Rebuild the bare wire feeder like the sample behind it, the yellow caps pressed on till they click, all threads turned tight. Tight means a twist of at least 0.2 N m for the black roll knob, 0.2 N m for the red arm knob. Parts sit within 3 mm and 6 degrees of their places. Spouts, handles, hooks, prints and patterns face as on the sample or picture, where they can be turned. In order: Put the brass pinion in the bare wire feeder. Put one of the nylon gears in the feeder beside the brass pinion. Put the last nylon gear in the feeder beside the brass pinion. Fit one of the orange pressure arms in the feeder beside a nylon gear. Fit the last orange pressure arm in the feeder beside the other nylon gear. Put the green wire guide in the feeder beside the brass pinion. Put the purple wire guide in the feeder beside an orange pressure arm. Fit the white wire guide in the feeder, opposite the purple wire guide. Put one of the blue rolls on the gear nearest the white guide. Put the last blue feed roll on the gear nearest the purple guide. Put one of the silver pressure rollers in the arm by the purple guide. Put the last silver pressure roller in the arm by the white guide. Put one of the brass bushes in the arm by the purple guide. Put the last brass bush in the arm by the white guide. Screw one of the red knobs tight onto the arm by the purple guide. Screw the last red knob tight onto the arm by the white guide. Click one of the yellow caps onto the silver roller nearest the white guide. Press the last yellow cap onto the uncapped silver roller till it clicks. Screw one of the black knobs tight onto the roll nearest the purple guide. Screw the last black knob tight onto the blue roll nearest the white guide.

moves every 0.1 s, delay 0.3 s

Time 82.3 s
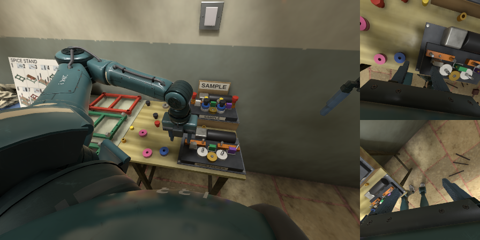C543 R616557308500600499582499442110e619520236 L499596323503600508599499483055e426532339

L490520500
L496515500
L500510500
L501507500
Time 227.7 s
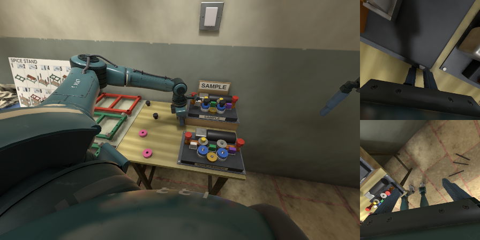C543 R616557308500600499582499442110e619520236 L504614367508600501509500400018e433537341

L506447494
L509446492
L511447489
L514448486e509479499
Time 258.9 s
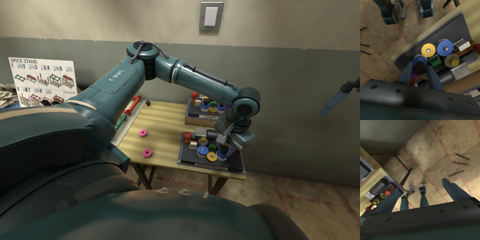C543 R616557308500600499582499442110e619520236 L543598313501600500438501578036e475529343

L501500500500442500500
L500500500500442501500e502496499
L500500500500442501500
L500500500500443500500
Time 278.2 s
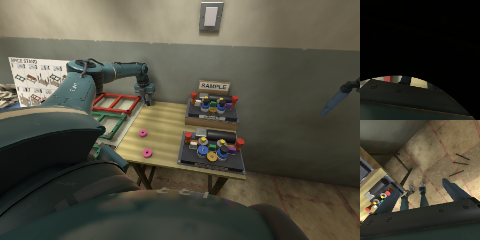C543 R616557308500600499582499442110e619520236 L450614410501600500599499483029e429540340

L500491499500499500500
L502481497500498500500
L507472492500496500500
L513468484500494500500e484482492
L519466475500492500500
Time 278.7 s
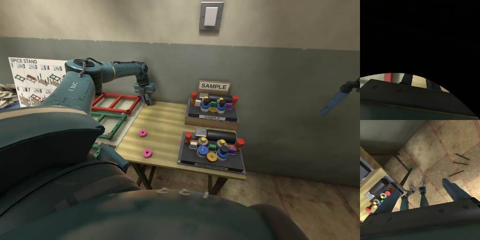C543 R616557308500600499582499442110e619520236 L450612410501600501599499484028e428539340

L525469468499490500500
L529473463499490500500
L531478462499489500500
L532481460499489500500
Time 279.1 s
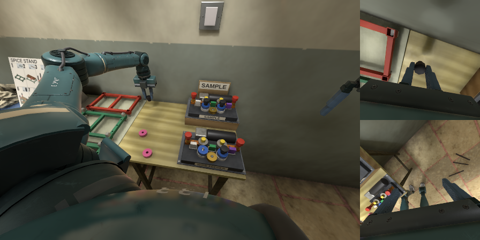C543 R616557308500600499582499442110e619520236 L457598402501600501600500494028e422533336

L532484459499488500500
L533486459499488499500e498493498
L534488458499488499500
L534490458500488500500
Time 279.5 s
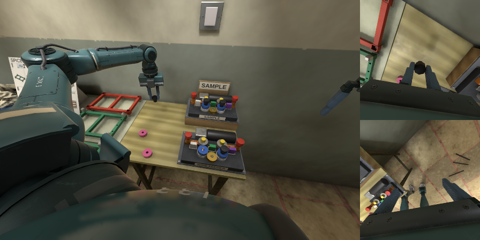C543 R616557308500600499582499442110e619520236 L469589385500600501600500509028e416530333

L535491458500487500500
L534493458499487500500
L534494458499488499500e516490507
L534496458499488500500e519487508
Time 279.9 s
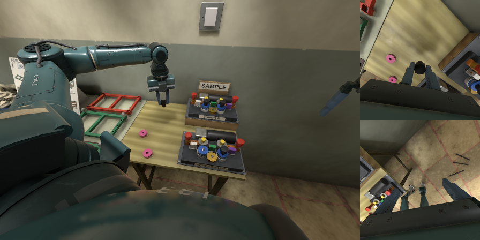C543 R616558308500600499582499442110e619520236 L483584368500600501596499527028e416528333

L533496458500488500500e524488509
L534498457500488500500e527489510
L534500458499488499500e531488509
L535503458499489499500e536487509
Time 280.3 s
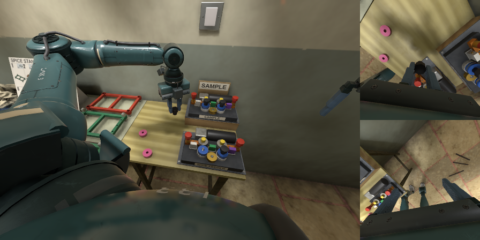C543 R616557308500600499582499442110e619520236 L498582350500600501590500544028e422524335

L534505458500490500500
L533508460500491500500
L530512463500491500500
L523516471500494499500
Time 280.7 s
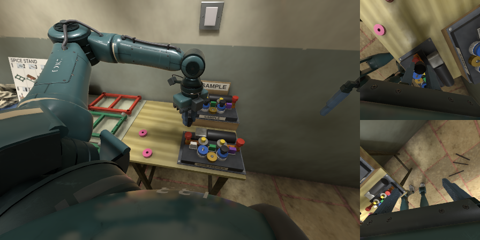C543 R616557308500600499582499442110e619520236 L512582332501600501582499557028e435519340

L515519481500497499500
L508518491
L503514497
L500509500
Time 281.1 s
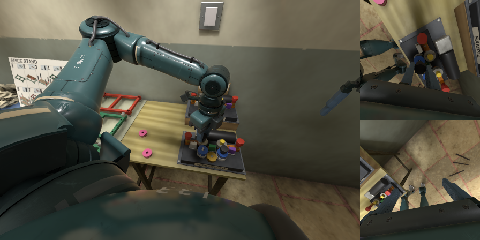C543 R616557308500600499582499442110e619520236 L523588318501600501576499565028e452517342

L499506501e501500500
L500503501
L500501500
hold
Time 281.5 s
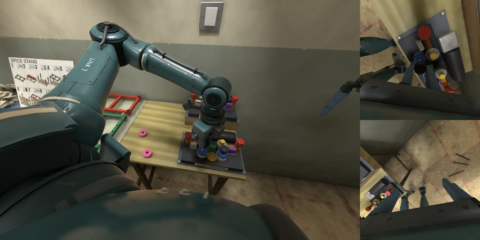C543 R616557308500600499582499442110e619520236 L524593317501600501575499566028e456519343

hold
L500503500
L500506500
L500507500
L500506500
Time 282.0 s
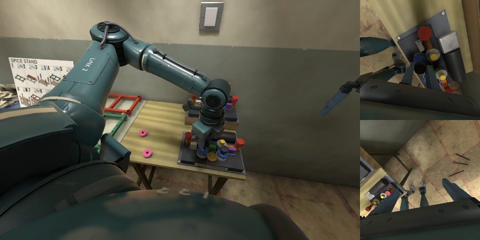C543 R616558308500600499582499442110e619520236 L524594317501600501575499566028e456519343

L500506500
L500505500
hold
hold
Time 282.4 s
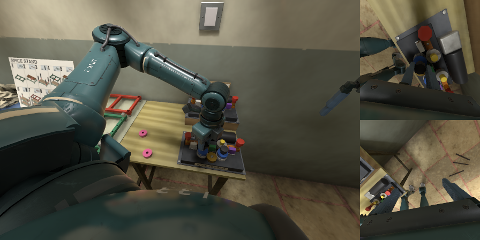C543 R616557308500600499582499442110e619520236 L524597317501600501575499566028e457520343

L500502500500522500500
L500502500500544500500e501502500
L500502500500554500500
L500502500500555500500
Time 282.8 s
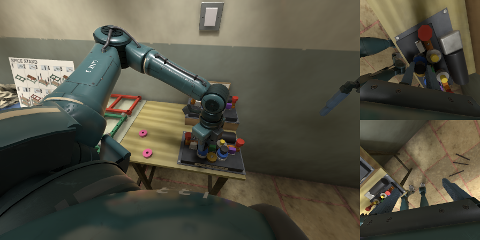C543 R616557308500600499582499442110e619520236 L524597317501600501577499563028e457521344

L500502500500555500500e501503500
L500502500500555501500
L500502500500557501500
L500502500500556500500e499503501
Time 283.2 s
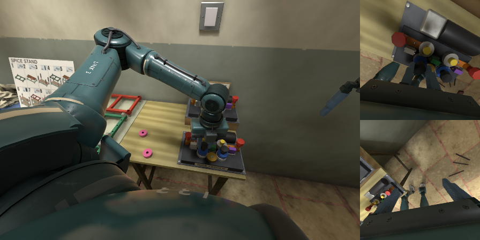C543 R616557308500600499582499442110e619520236 L524597317501600501600499493028e457522344

L500502500500557500500
L500502500500556500500
L500502500500556500500e501503500
L500502500500555500500
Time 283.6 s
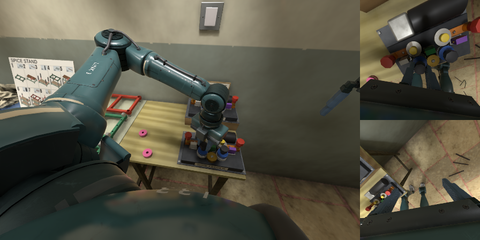C543 R616557308500600499582499442110e619520236 L524597317501600501564500423028e457523344

L500502500500556500500
L500502500500556500500e501502500
L500502500500556500500
L500502500500556500500
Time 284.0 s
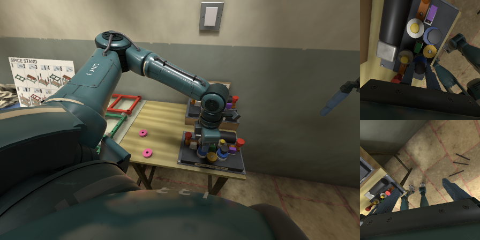C543 R616557308500600499582499442110e619520236 L524597317501600500490501400028e456524344

L500502500500556500500e502502500
L500502500500556500500
L500502500500556500500
L500502500500556500500e501503500
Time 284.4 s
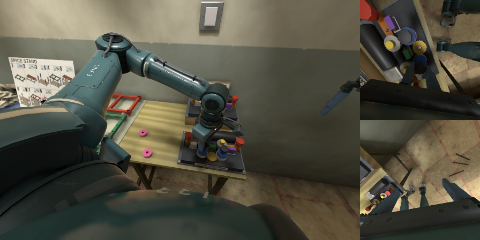C543 R616557308500600499582499442110e619520236 L524597317501600500421501438028e456525344

L500502500500555500500
L500502500500556500500
L500502500500556500500e501501500
L500502500500556500500
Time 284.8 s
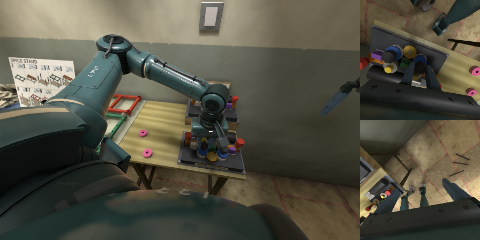C543 R616557308500600499582499442110e619520236 L524597317501600501401501513028e456526345

L500502500500556500500
L500502500500556500500e501502500
L500502500500556500500
L500502500499552500500
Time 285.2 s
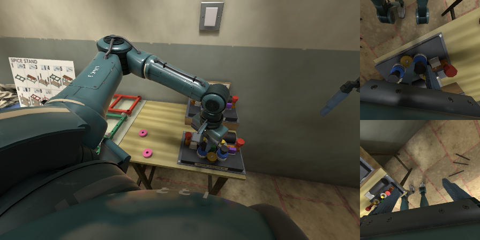C543 R616557308500600499582499442110e619520236 L524597317501600501440500580028e456526345

L500502500499534500500
L500502500500513500500
hold
hold
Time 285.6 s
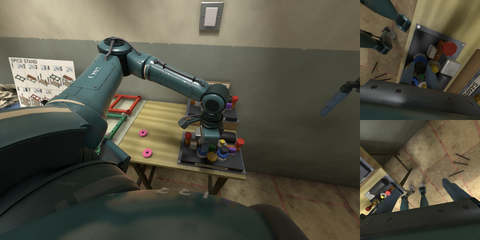C543 R616557308500600499582499442110e619520236 L524597317501600501511499599028e456527345

L500502500500477500510e500498500
L500502500500454500508
L500502500500443500500e500498500
L500500500500443500500
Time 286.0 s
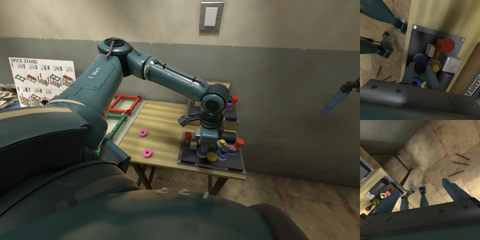C543 R616557308500600499582499442110e619520236 L524597317501600501514499599028e456528345

L500499500500442500500e501495499
L500500500500442500500
L500500500500442500500
L500500500500443500500
